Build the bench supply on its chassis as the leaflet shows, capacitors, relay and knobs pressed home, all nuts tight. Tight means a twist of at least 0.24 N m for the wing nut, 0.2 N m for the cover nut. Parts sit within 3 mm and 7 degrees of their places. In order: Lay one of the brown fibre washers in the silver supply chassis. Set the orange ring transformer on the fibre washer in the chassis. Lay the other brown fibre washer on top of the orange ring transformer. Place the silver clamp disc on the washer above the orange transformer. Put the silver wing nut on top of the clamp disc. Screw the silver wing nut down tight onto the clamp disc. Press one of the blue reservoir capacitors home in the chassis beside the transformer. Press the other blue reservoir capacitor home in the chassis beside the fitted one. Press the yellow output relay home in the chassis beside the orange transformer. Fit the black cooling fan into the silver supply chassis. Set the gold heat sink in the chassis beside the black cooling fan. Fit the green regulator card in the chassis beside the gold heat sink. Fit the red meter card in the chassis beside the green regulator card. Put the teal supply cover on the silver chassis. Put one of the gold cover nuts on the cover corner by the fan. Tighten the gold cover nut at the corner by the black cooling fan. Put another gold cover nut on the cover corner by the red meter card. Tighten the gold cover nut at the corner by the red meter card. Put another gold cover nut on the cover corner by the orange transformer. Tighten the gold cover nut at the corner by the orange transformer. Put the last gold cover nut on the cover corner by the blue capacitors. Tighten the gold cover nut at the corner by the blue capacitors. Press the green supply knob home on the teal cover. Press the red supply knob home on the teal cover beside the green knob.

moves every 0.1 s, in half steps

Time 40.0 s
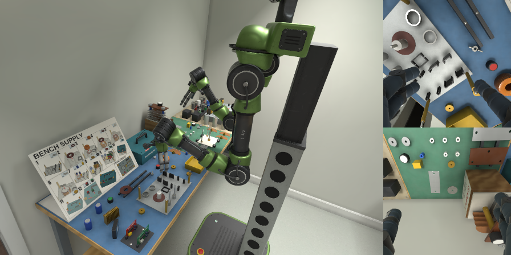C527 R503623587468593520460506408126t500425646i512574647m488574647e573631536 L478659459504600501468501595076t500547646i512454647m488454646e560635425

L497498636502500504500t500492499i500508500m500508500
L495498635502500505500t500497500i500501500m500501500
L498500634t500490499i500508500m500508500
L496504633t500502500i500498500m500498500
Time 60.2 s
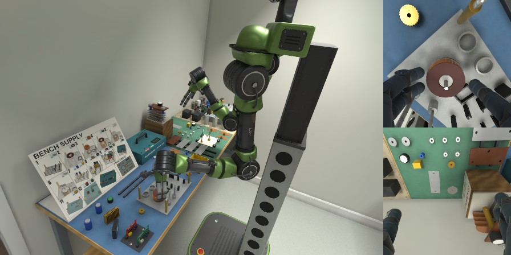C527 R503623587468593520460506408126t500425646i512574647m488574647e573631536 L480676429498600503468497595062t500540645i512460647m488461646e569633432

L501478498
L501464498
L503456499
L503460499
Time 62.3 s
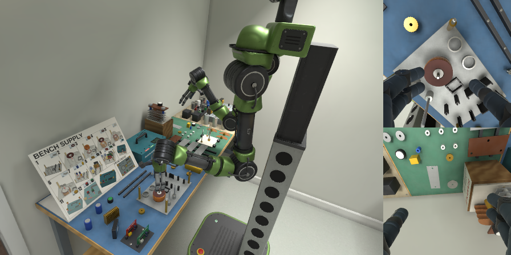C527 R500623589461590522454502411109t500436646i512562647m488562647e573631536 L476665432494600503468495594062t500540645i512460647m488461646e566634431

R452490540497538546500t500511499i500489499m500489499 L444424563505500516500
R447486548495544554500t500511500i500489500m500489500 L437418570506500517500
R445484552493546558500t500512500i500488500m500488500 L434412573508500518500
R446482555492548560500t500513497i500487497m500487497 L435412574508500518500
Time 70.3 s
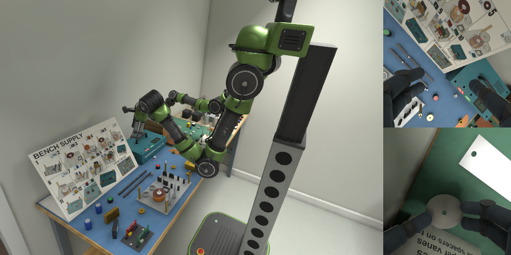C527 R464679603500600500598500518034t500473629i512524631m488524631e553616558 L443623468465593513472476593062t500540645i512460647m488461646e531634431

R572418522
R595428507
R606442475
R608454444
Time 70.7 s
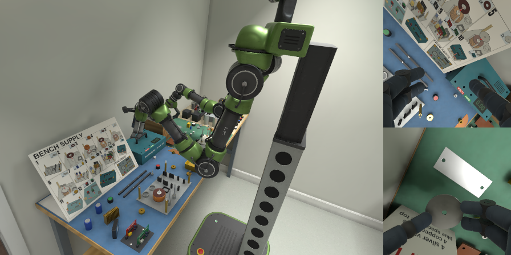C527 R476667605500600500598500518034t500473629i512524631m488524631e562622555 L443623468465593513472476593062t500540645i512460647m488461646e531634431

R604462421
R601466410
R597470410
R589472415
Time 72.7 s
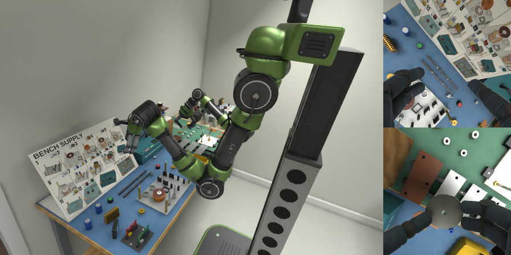C527 R503658550500600500598500519034t500473629i512524631m488524631e585634509 L444623435465593513471476593062t500540645i512460647m488461646e532634403

B469557503
B471554503
B474549503
R502500501 B478541502
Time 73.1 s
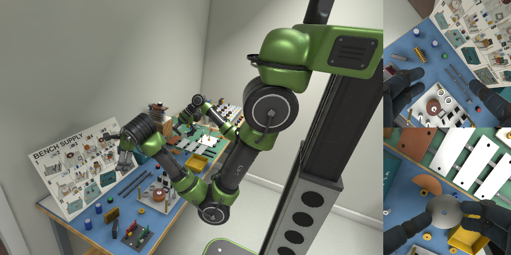C527 R502658524500600500598500520034t500473629i512524631m488524631e585634483 L445623408465593513470476592062t500540645i512460647m488461646e532634376

B483532501
B489521501
B495509500
Rt500505498i500498500
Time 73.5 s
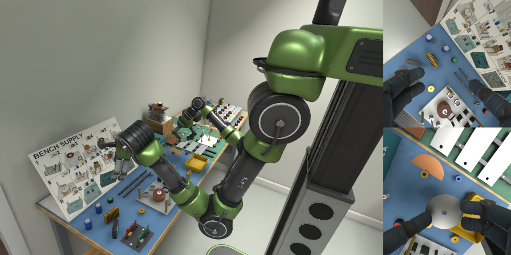C527 R502658515500600500598500520034t500473629i512524631m488524631e585634472 L445623399465593513470475592062t500540645i512460647m488461646e533634365

hold
hold
hold
hold
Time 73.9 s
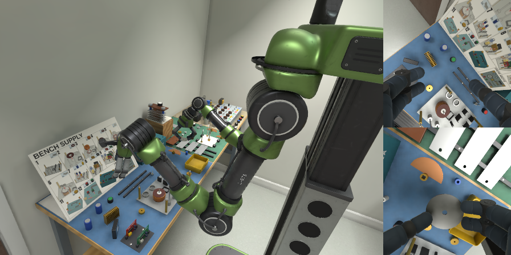C527 R503658516500600500598500520034t500473629i512525631m488525631e585634472 L445623401465593513470476592062t500540645i512460647m488461646e533634365

hold
hold
hold
hold
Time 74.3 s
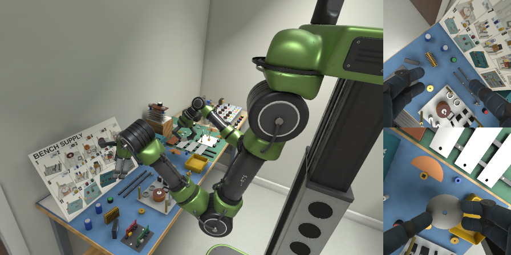C527 R503658516500600500598500520034t500473629i512525631m488525631e585634472 L445623401465593513470476592062t500540645i512460647m488461646e533634365

hold
hold
R497500480500496500500
R491504458500492500500
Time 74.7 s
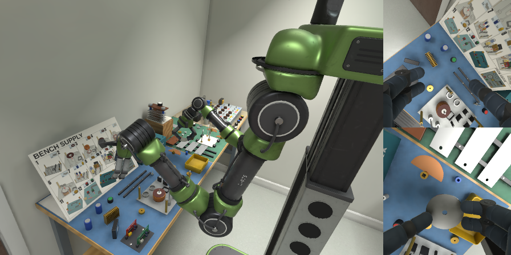C527 R502658515500600500598500521034t500473629i512525631m488525631e585634472 L445623401465593513470476592062t500540645i512460647m488461646e533634365

R482510426500484500500
R476516397500478500500
R471520376499472502500
R469520363499470502500
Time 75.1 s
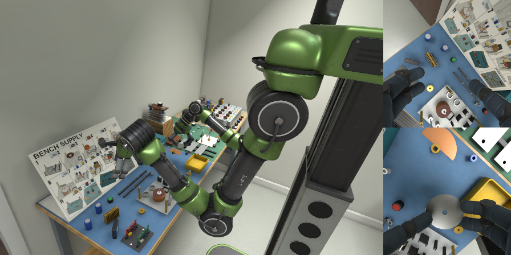C527 R499660502500600500595500530034t500473629i512525631m488525631e587634468 L445623401465593513470476592062t500540645i512460647m488461646e533634365

R467520360499470502500
R468520358499470502500
R467522360499470502500
R467522360499468502500
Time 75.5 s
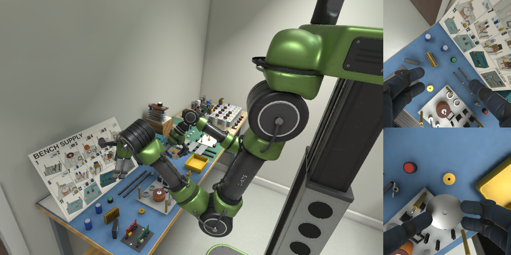C527 R492665476500600500588500548034t500473629i512525631m488525631e588635464 L445623401465593513470476592062t500540645i512460647m488461646e533634365

R467522360499468502500
R466520357499468502500
R466520357497470501500
R467520360497470501500
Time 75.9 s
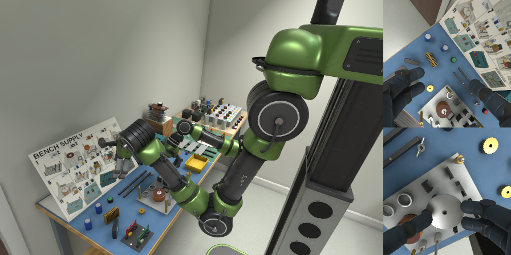C527 R486668453500600500578500562034t500473629i512525631m488525631e585634462 L445623401465593513470476592062t500540645i512460647m488461646e533634365

R469520363497470501500
R470518370499472502500
R475516394499478502500
R482510421499484502500
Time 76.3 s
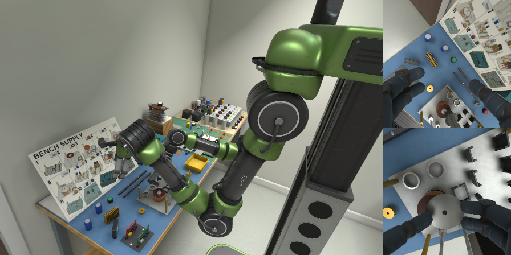C527 R481671434499600500568500573034t500473629i512525631m488525631e578633458 L445623400465593513470476592062t500540645i512460647m488461646e533634365

R492506454499490502500
hold
R501500494t500504498i500497498m500497499
hold
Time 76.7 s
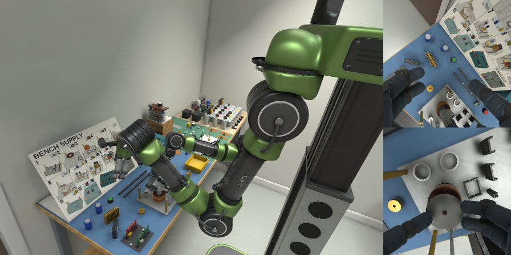C527 R480672429499600500566501575034t500473629i512525631m488525631e576632457 L445623400465593513470476592062t500540645i512460647m488461646e533634365

hold
R503500499501500503500
R504504498504500505500
R505508496508500507500
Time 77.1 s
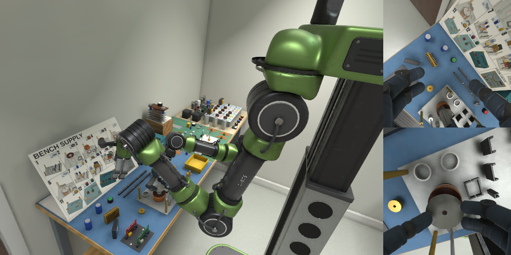C527 R480672429497600501566501575034t500473629i512525631m488525631e577633457 L445623400465593513470476592062t500540645i512460647m488461646e533634365

R505510496508500507500
R504510498
R503510499
R502508501
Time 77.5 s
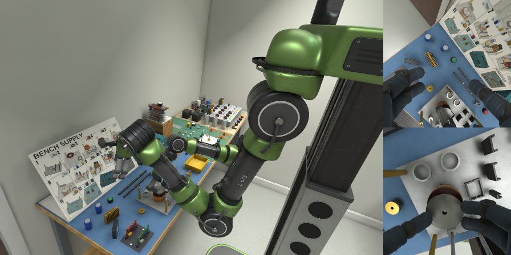C527 R480674429495600504566500575034t500473629i512525631m488525631e578633456 L445623400465593513470476592062t500540645i512460647m488461646e533634365

R502508501
hold
hold
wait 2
R503508499
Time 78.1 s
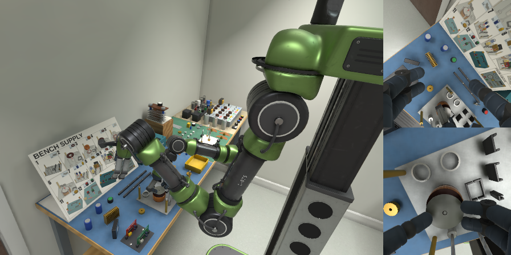C527 R480675429495600504566500575034t500473629i512525631m488525631e579633457 L445623400465593513470476592062t500540645i512460647m488461646e533634365

R503516499
R503520499
R502518501
R502512501
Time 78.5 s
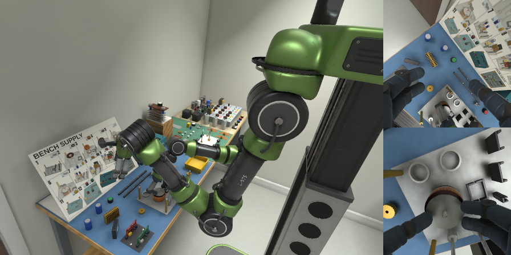C527 R480678429495600504566500575034t500473629i512525631m488525631e579633457 L445623401465593513470476592062t500540645i512460647m488461646e533634365

hold
hold
hold
Rt500503499i500498499
Rt500501500i500499500m500499500
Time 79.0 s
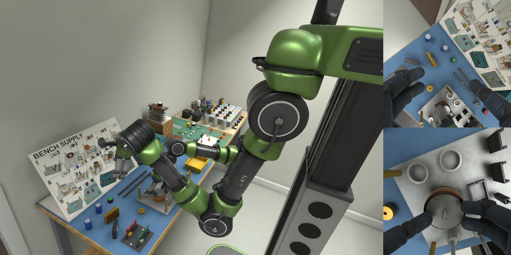C527 R480679429495600504566500575034t500473629i512525631m488525631e579633457 L445623400465593513470476592062t500540645i512460647m488461646e533634365

Rt500499500i500501500m500501500
Rt500498500i500503500m500503500
Rt500496500i500504500m500504500
Rt500492504i500509503m500509503
Rt500492504
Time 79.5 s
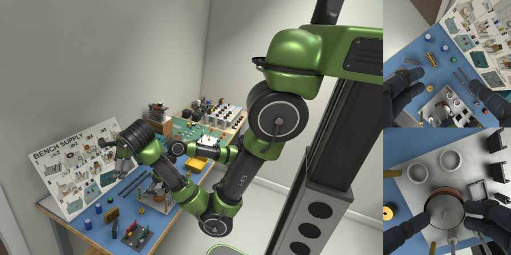C527 R480679429495600504566500575042t500470630i512529631m488529631e579633457 L445623400465593513470476592062t500540645i512460647m488461646e533634365

Rt500493504i500505502m500505502
R503498499t500498500
R503490499
R503480499t500501499
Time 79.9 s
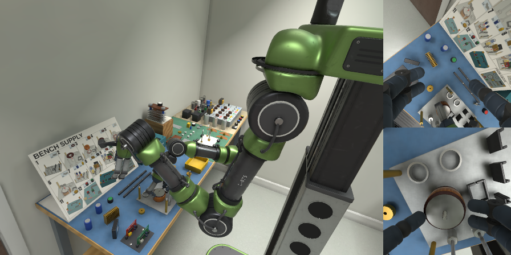C527 R480679429495600504566500575053t500464632i512534633m488534633e579633457 L445623401465593513470476592062t500540645i512460647m488461646e533634365

R502464501
R502454501
R502454501
R502460501
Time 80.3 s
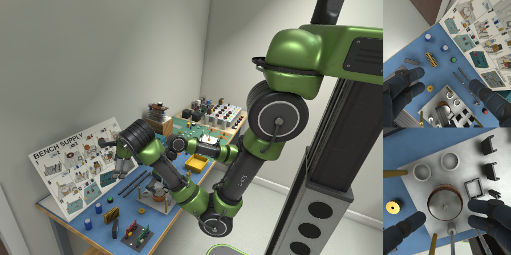C527 R480673429495600504566500575052t500464632i512534633m488534633e578633456 L445623400465593513470476592062t500540645i512460647m488461646e533634365

R502474501
hold
hold
hold
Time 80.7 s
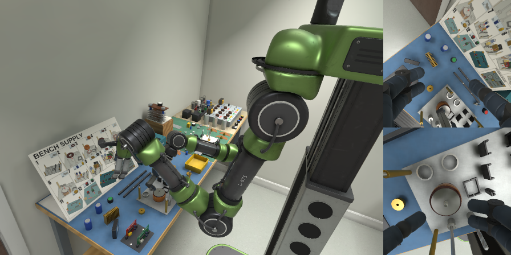C527 R480670429495600504566500575052t500464632i512534633m488534633e578633456 L445623400465593513470476592062t500540645i512460647m488461646e533634365

hold
R507490516502500501500 L508498518t500492500i500508500m500508500
R512482532502500504500 L514498540500502500500t500488500i500512500m500512500
R518468561503500506500 L523498573497504501500t500488500i500512500m500512500
R523456584505500507500 L531498600497506501500t500495499i500504499m500504499
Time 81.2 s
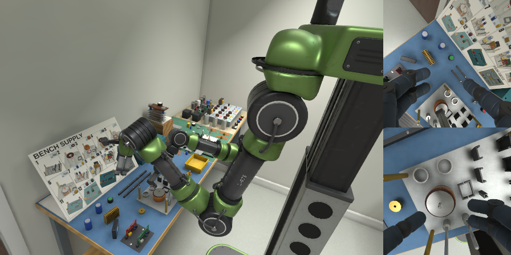C527 R481667433494600505566500575052t500464632i512534633m488534633e579633457 L446623405465593513471476593042t500530646i512470647m488471647e533634366

R529446604506500510500 L537498622497508501500t500483495i500514496m500513497
R532442614506500510500 L541500631497512501500t500495499i500505499m500504499
R533440620506500510500 L540504628490528501500t500484495i500514497m500513497
R533440620507500508500 L537512617482546504500t500507503i500497502m500497502
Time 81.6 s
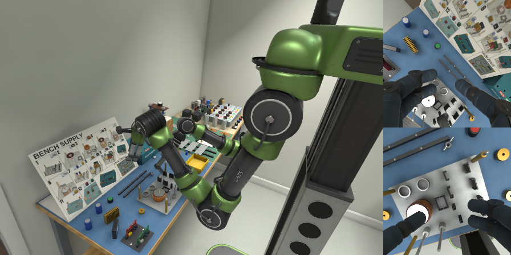C527 R485660448489599507566502575052t500464632i512534633m488534633e585634461 L451623423465593513475478594024t500520643i512478645m488478645e533633372

R533440620507502508500 L530518597476562505500
R533440620508502509500 L524522576473572503500t500510503
R533438620507502511500 L519522556473576503500
R533438620507500511500 L514524545473580503500
